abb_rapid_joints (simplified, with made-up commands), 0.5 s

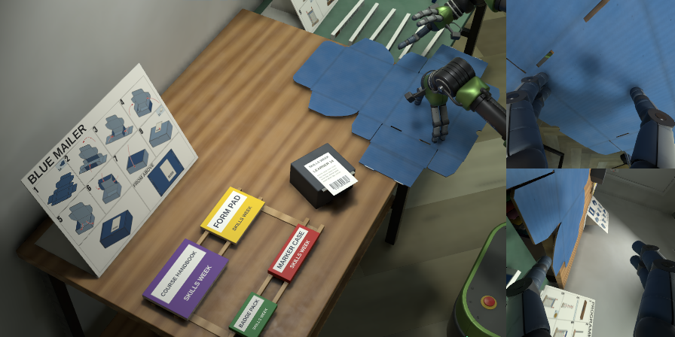R joints 19 17 66 50 -68 -107, 656 -188 79, 43 90 -4, -30 18 94, 119, tips 0 -69 146, 12 67 147, -12 67 147. L joints -18 -1 103 20 -65 154, 490 45 19, -1 -5 -100, 74 -68 3, 120, tips 0 69 146, 12 -68 146, -12 -67 147. Torso joints 616. Base. Camera 159 1466 1444, 34 -55 -76, -85 -53 0
T_ROB_R: MoveAbsJ [18.7,17.3,66.1,50.2,-67.9,-106.7], v10, fine, tool0;
T_ROB_R: g_MoveTo 118.6;
T_ROB_R: Set_thumb [0.0,-68.6,145.5];
T_ROB_R: Set_index [11.5,67.1,146.8];
T_ROB_R: Set_middle [-11.5,67.1,146.8];
T_ROB_L: MoveAbsJ [-17.8,-0.7,103.2,19.9,-65.4,153.9], v10, fine, tool0;
T_ROB_L: g_MoveTo 119.5;
T_ROB_L: Set_thumb [0.0,68.9,145.8];
T_ROB_L: Set_index [11.5,-68.1,146.4];
T_ROB_L: Set_middle [-11.5,-67.3,146.7];
Set_torso [616.2];
Set_base [0.0,0.0,0.0];

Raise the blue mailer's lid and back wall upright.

T_ROB_R: MoveAbsJ [16.7,18.8,63.8,50.7,-68.1,-107.3], v30, fine, tool0;
T_ROB_R: g_MoveTo 119.0;
T_ROB_R: Set_thumb [0.0,-68.7,145.1];
T_ROB_R: Set_index [11.5,67.9,146.1];
T_ROB_R: Set_middle [-11.5,67.9,146.1];
T_ROB_L: MoveAbsJ [-18.9,-4.8,106.0,19.1,-57.9,151.6], v40, fine, tool0;
T_ROB_L: g_MoveTo 118.2;
T_ROB_L: Set_thumb [0.0,67.9,144.9];
T_ROB_L: Set_index [11.5,-66.8,146.6];
T_ROB_L: Set_middle [-11.5,-67.1,146.5];
